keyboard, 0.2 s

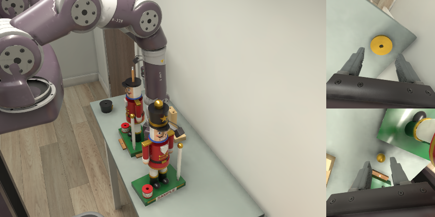R -13 722 728, 0 100 -1, -41 -1 -91, 42. L -35 736 1175, 11 99 -10, 69 0 72, 71. Base. Camera 780, 1 59 81, 100 -1 0

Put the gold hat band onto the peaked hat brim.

L> f14 s1
